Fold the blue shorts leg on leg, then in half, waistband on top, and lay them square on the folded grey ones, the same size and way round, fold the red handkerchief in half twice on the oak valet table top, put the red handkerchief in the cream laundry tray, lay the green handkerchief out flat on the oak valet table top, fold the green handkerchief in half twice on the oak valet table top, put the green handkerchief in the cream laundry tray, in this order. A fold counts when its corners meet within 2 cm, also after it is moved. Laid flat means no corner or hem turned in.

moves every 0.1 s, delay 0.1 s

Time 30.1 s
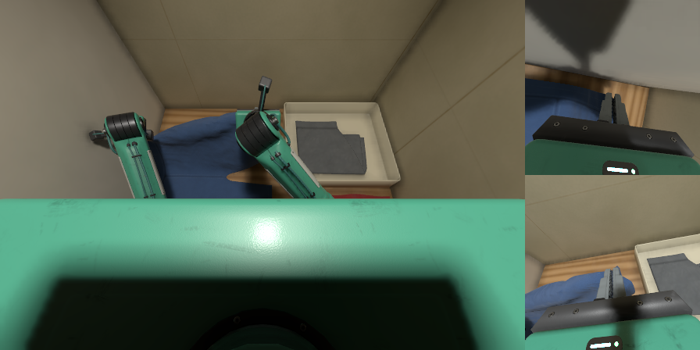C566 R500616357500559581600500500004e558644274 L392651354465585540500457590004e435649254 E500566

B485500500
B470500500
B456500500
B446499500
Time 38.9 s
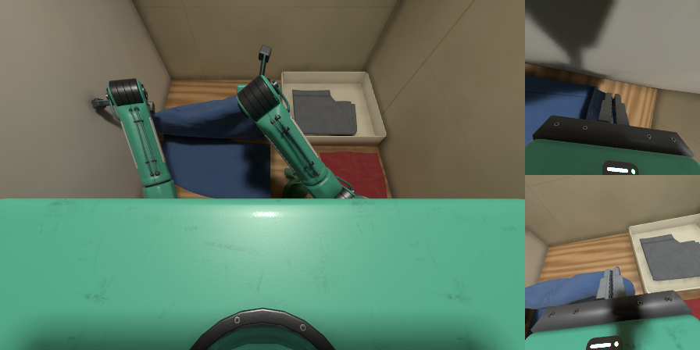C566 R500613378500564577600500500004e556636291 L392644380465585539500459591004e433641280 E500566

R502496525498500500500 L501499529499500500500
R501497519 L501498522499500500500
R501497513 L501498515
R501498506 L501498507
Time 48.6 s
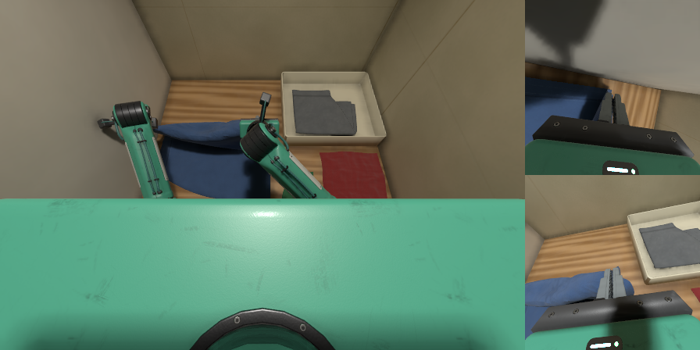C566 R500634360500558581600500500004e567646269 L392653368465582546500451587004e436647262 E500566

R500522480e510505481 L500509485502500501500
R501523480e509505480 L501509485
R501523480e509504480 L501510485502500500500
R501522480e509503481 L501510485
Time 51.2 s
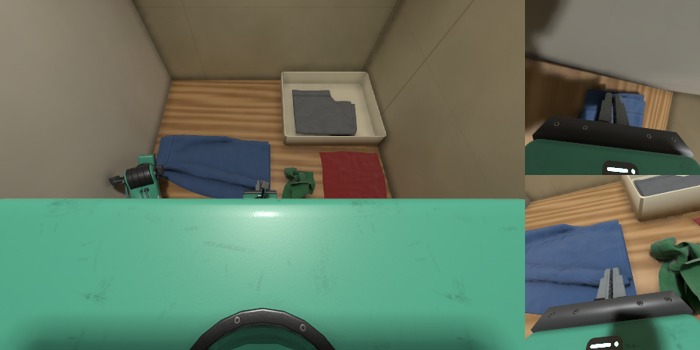C565 R500673321500558581600499500004e581648233 L392675340465575557500439580004e442648222 E500566

R501501487502500501500 L500501492501500500500
R501502484503500500500 L500501490502500500500
R502503483503500500500 L500501490
R502503483503500500500 L500502491502500500500
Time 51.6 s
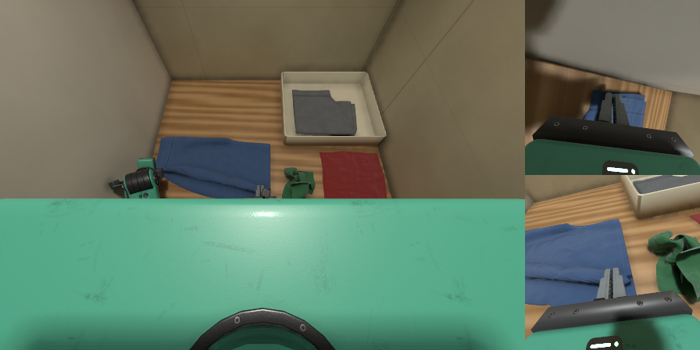C565 R500674316500556583600500500004e583647229 L392676337466574558500438578004e443647219 E500566

R502503483503500500500e508497492 L501503491502500500500
R501503483503500500500 L501503491
R502503484503500500500 L500503492501499500500
R501504486503500500500 L500503493501500500500
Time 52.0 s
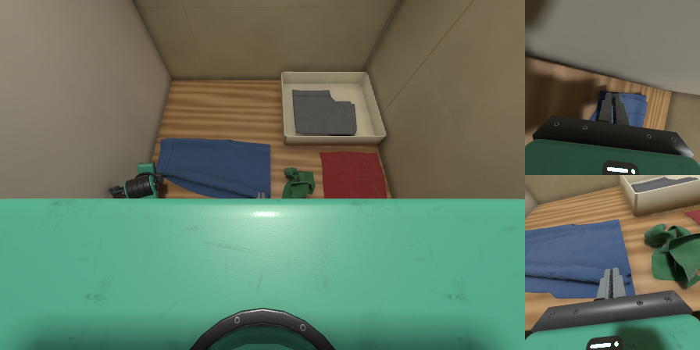C565 R501676309500552586600500500004e586646225 L392677334465572560500436577004e444646215 E500566

R501503489 L500502495501500500500
R501502492501500500500 L500501497
hold
R501500498
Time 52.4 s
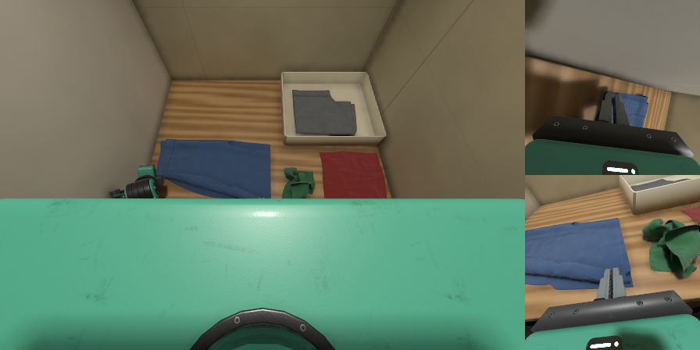C565 R501677306500550587600500500004e587646223 L392678332465572560500436577004e445646213 E500566

hold
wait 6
R500494506 L501496503
R500487514499500500500 L501492507499500500500
R500481523497500500500 L500488512497500500500
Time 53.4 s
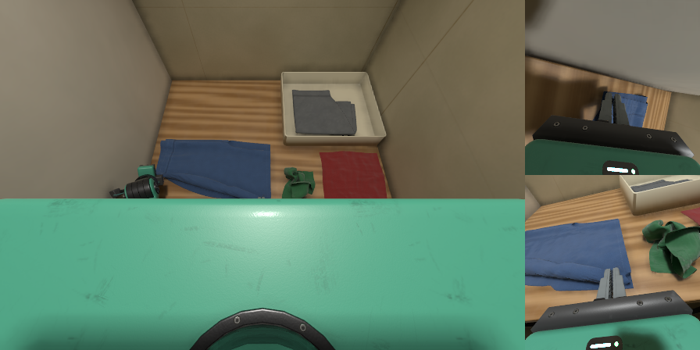C565 R501675307500550586600500500004e586646223 L392677334465572560500436577004e445646214 E500566

R500478528496500500500e493505519 L500486515496500500500
R499475530496500500500e492505523 L500484517496500500500
R499473530497500500500 L500484517497500500500
R499471529498500500500 L500483518497500500500e492504526
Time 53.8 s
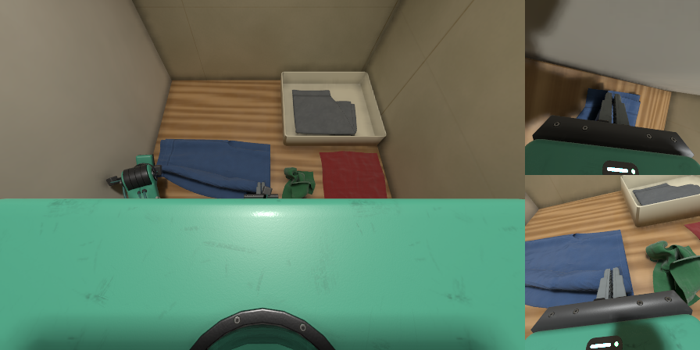C565 R501666319500555584600500500004e583647230 L392672340466575556500440580004e443648222 E500566

R500469529 L500483518497500500500e491504527
R500469529499500500500 L500482519497500500500e492503528
R500468529 L501483519498500500500
R500468528 L501483519498500500500
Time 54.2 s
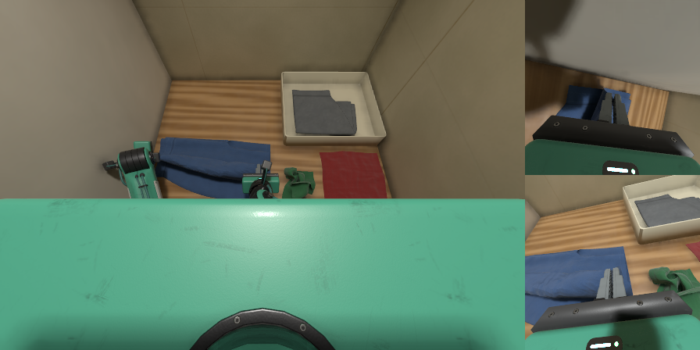C565 R501652333500557582600500500004e577649243 L392664349466578553500444583004e439650236 E500566

R500468527e486500530 L500483518498500500500
R500468527499500501500 L500482519498500500500
R500468528 L500483519498500500500
R500468528499500500500 L501483520498500500500
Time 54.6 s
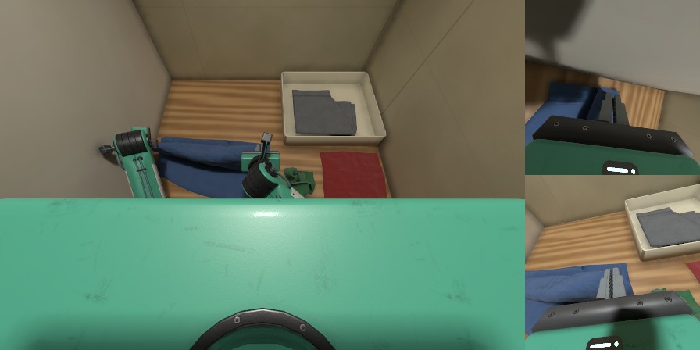C566 R501641343499558581600501500004e572649252 L392658356466579551500446584004e438650245 E500566

R501468528 L501484520498500500500
R501467527499500500500e483492536 L501483519498500501500
R501467527498500500500e483491537 L500484519498500501500
R501469528498500500500e483489536 L500484520498500500500
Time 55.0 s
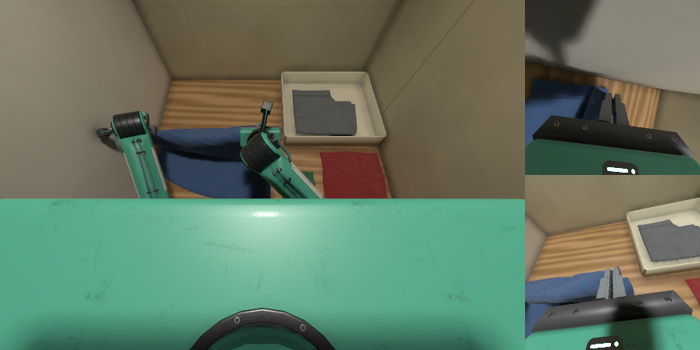C566 R501626357499560580600500501004e563646269 L392651365465581548500449586004e436648260 E500566

R500472531498500500500e484487535 L501485521498500500500
R501479535 L501487523497500500500
R501486537499500500500 L501489523497500500500
R501492535 L501491522497500500500
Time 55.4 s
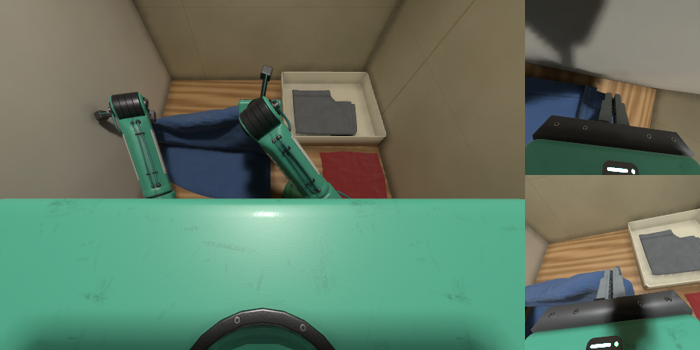C566 R501618371500562579600500501004e557641282 L392646375465583544500453588004e434645272 E500566

R501495531 L501493518497500500500
R501497523 L501495513e494493517
R501497517 L501496509499500500500
R501498508 L500497504
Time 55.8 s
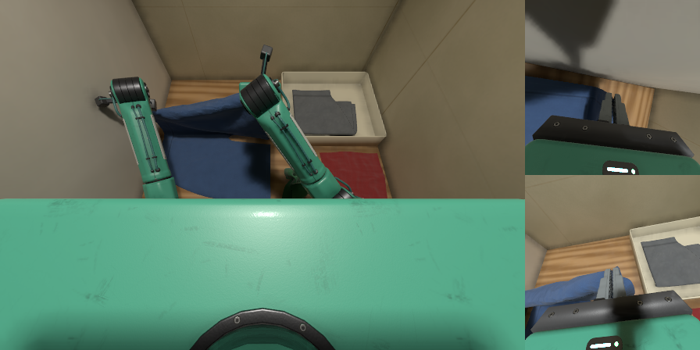C566 R500617382499562578600500501004e555637288 L392645381466584541500456590004e432642279 E500566

hold
hold
hold
L501499499
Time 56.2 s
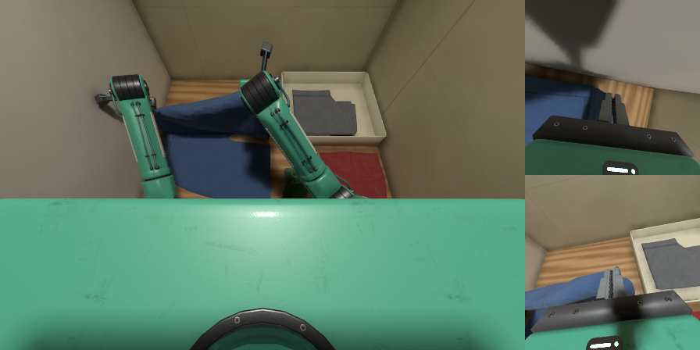C566 R500616383499562579600500501004e555637289 L392644382466584541499456590004e432641280 E500566

hold
hold
R501499499
hold
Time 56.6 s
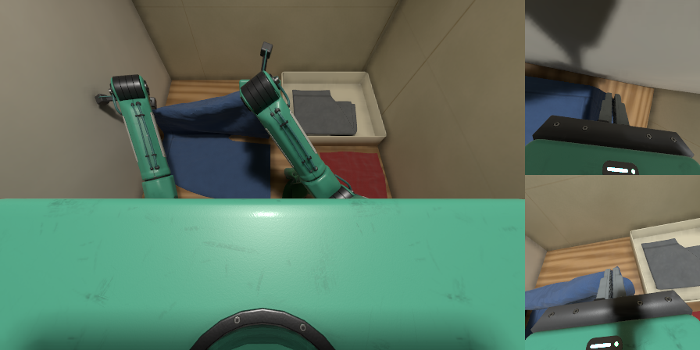C566 R500617383499562579600500501004e555637289 L392645382466584541499456590004e432641280 E500566

R501499498
R501501493 L501499495
R501503486 L501500492
R501505479501500500500 L501502488501500501500
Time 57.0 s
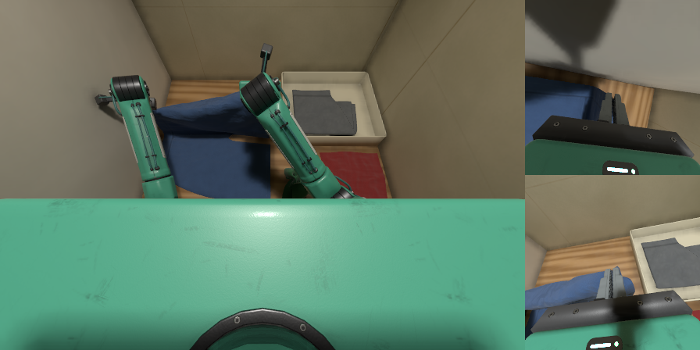C566 R500617380499562579600500501004e556638286 L392645381466584541499456590004e432642278 E500566

R501508475502501500500e508509484 L501503485
R501513475 L501506483501500500500
R501517476501500500500 L501507484502500500500
R501519477502500500500 L501509484
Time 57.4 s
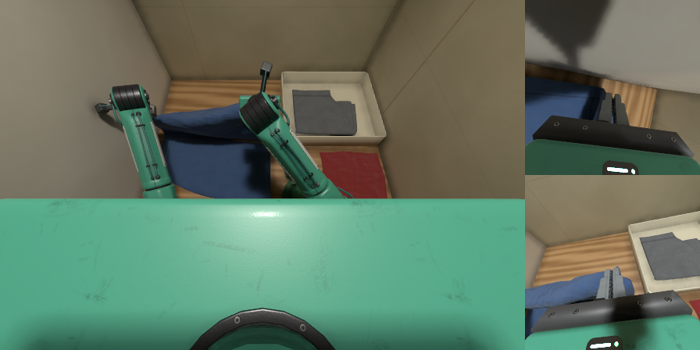C566 R500621372500560580600500500004e558641281 L392647375465584543500455589004e433644274 E500566

R501521478502500500500 L501509485502500500500
R501521479 L500510484502500500500
R500522479501500500500 L500510485
R501523479501500500500 L501510485502500500500
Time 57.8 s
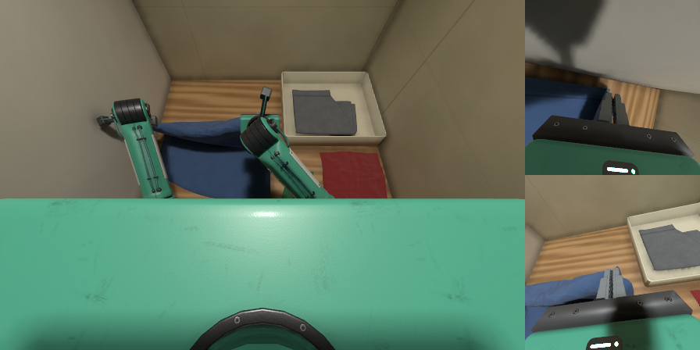C566 R500632362500558581600500500004e563646268 L392652369465582545500452588004e435647264 E500566

R501523479 L501510485
R501523480501500500500e514504480 L501510484502500500500
R501523480 L500510485
R501523480 L500510485502500501500
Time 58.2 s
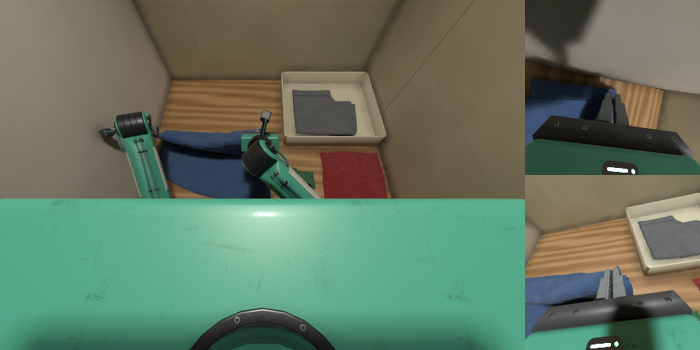C566 R500641355500557582600500500004e567648261 L392656363466581547500450587004e436648257 E500566

R502523479501500501500 L500510485502500501500
R501521478 L501510485502500500500e500503479
R501521477502500500500 L501510485503500500500
R501520477 L500510484503500500500
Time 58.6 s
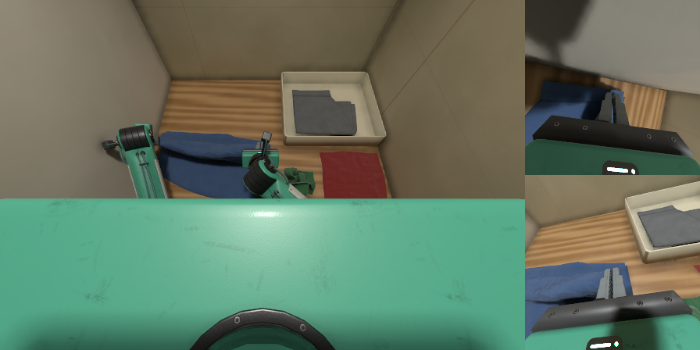C566 R501651346500556583600500500004e573649249 L392661357465579550500447585004e437650246 E500566

R501520477502500500500 L500511484503500500500
R501519477e512499482 L501511485503500500500
R501520476502500500500e512499483 L501511485503500500500
R501519476502500500500e510499481 L500510485503500500500
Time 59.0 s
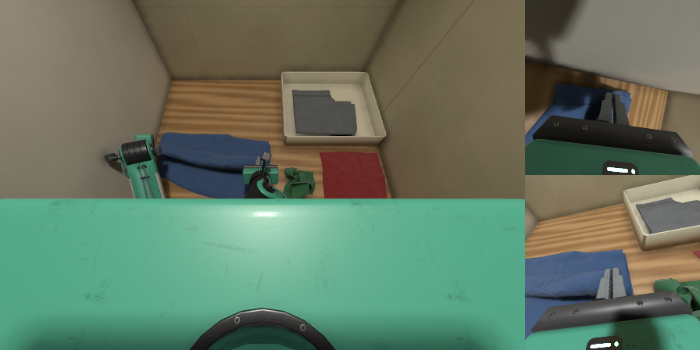C565 R501659337500554584600500500004e576649243 L392666352465578553500444583004e439650239 E500566

R501519476 L500510484503500500500
R501517476502500500500 L500510484503500500500
R500517475 L500511484503500500500
R500516477502500500500 L500510486503500500500
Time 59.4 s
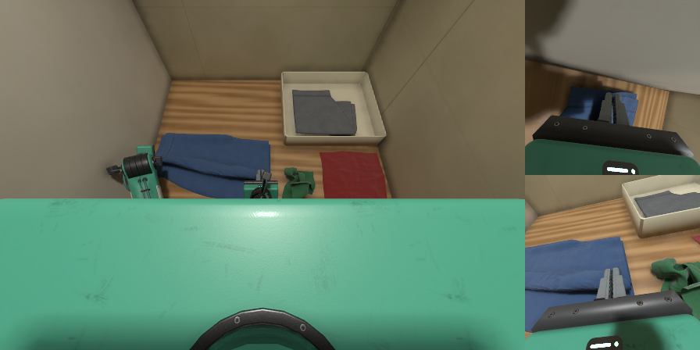C565 R501667328500552586600500500004e579648235 L392671346466575556500440580004e440649230 E500566

R501514480 L501508488503500500500
R501511484 L501506490
R501507488501500500500 L500505492501500500500
R500503492
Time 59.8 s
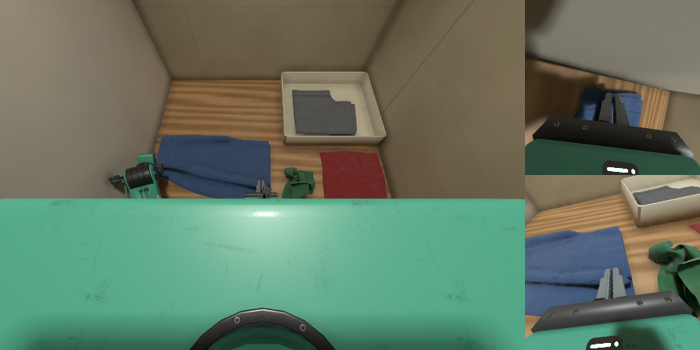C565 R501672320500550586600500500004e581648228 L392674341466574558500438578004e442648223 E500566

hold
R500499499
hold
R501499499
R501500496500499501500 L501499497502500501500
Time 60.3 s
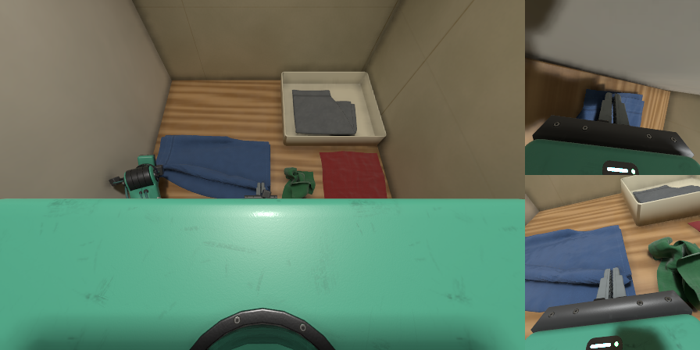C565 R501673319500550587600500500004e582647227 L392675341466573559500438578004e442648222 E500566

R501501492e506499499 L501500496503499501500
R501501490 L501500495
R501501490501500500531 L500500496501500500531
L500500497
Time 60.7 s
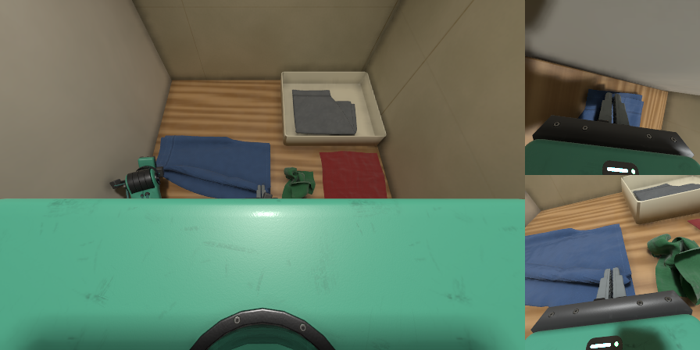C565 R501673316499550587600501501016e583647226 L392675339465572560500436576016e443648220 E500566

hold
R501500499
R501500499
hold
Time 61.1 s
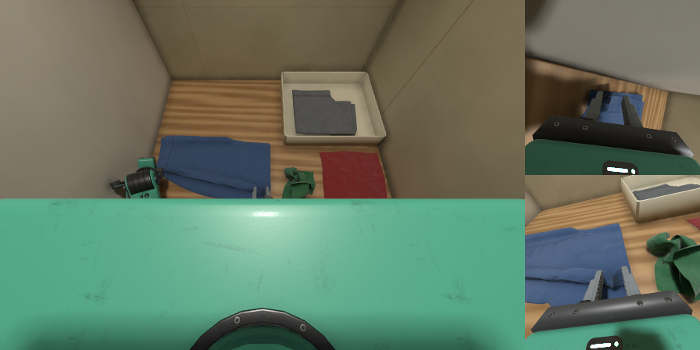C565 R501674315499549587600500501035e584647225 L392675339465572560500435576035e443647219 E500566

R500499498
R500497494 L501497494
R500495488 L502495488
R501492480 L503491480e500495480
R501488474 L504488474
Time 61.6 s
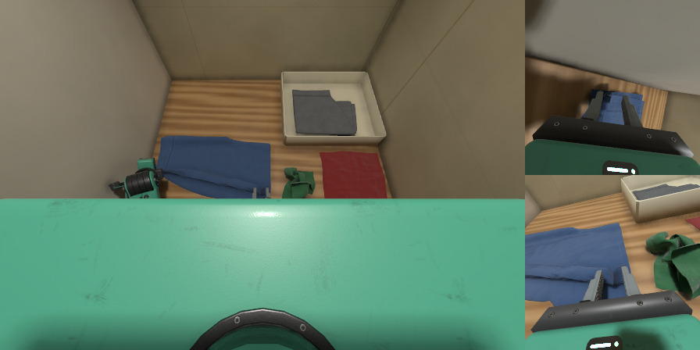C565 R501672312499550587600501501035e585646222 L393674336465572560500436576035e444646215 E500566

R500482471 L505483471
R500478470e504495482 L507479470
R501476474e503495485 L507476474
R501477479 L507476479
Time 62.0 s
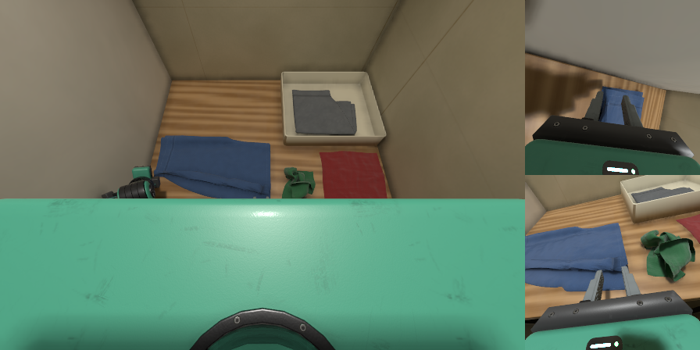C565 R501665301499549587600500501035e586644215 L395667324465572561500435576035e446643204 E500566

R500485489 L505484489
R500494496 L502494496
hold
hold
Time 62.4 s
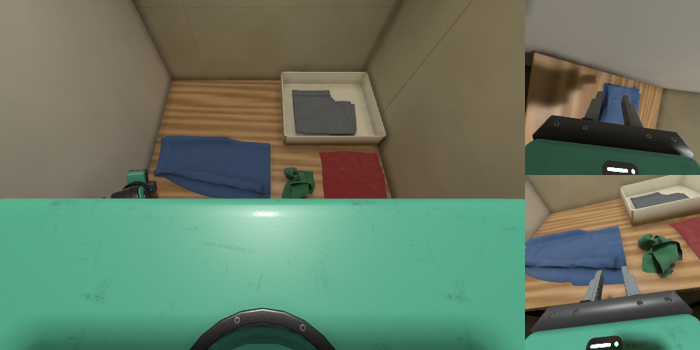C565 R501660297499549587600500501035e586643213 L397661320465572561500435576035e447642202 E500566

hold
hold
hold
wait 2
R498499504496501500520 L504500502498501499492
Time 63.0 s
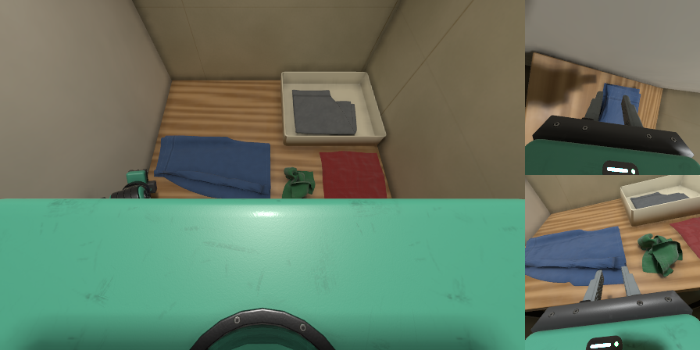C565 R501660297499549587600500501035e586643212 L397662321465572561500435576035e447642202 E500566

R496498508493501501540 L508500505496502498481
R493497512490501502540 L512501508494503496500
R493498515488502502540 L515501510492504495484
R493498517486502502530 L518501512491505495500
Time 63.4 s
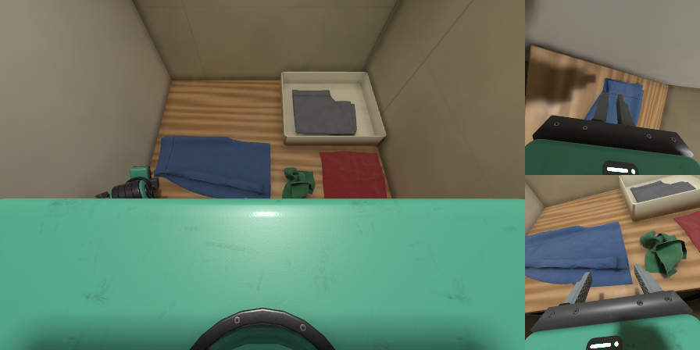C565 R499659301500561579600502498100e578645214 L401662324471578556500442581000e445644208 E500566

R493499519485502502500 L519501512490505495500e489508526
R493499519485502502500 L519501512490505495500e490508526
R492500519485503502500 L519500512491505495500
R493501519485503501500 L519501512491505495500
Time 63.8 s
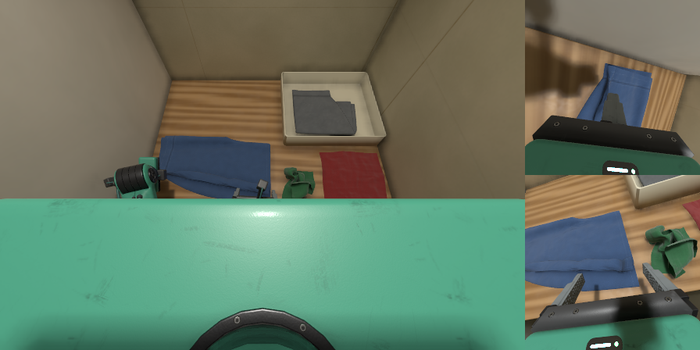C565 R496660309500575566600504495110e569647219 L408663328479586547502452588000e442647216 E500566

R494501520485503502500e468504525 L520501512491505495500
R494501521485503502500 L521501512491505496500
R494501522486503502500 L523502513491505496500
R494504524486503502500 L525504514491505496500
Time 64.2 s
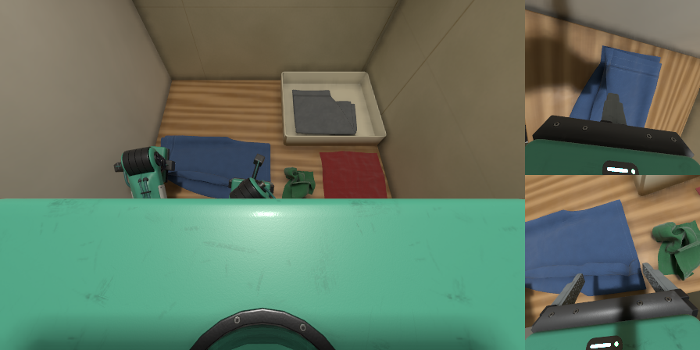C565 R493661318500589546599506489110e551649231 L417664334489593535507465593000e442649231 E500566

R494509527485503501500e477498539 L526508515492505496500
R495513528485504501500e490498550 L526513516492505496500
R496516527486504501500e499497552 L525516515492504496500
R498520519486504501500e503497542 L521518512493504496500
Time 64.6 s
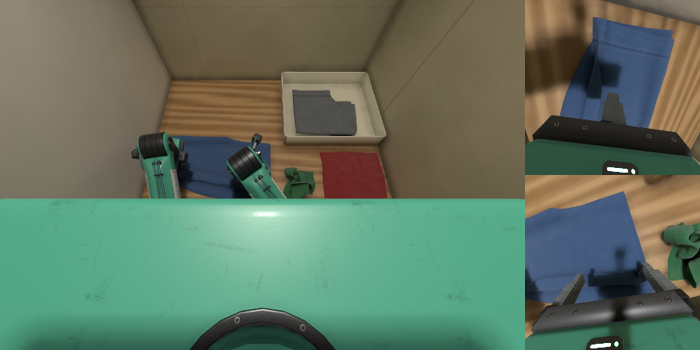C565 R491665328501596529598505483110e545648245 L427668340496597526511475596000e443650240 E500566

R499522511487504501500e504497531 L515519507494504497500
R500525504e505499515 L509520503496503498500
R500526501498501501500 L505518501
R501523499 L502515499
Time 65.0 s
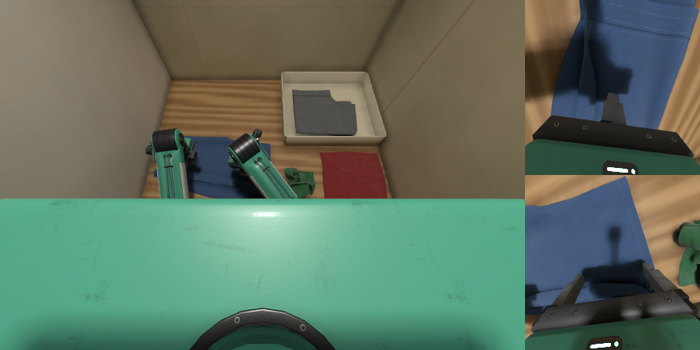C566 R490677333500599515598503478110e547647257 L432678343500598518515482597000e445650245 E500566

R501516499 L501510499
R501508499 L501506500
hold
R500499500
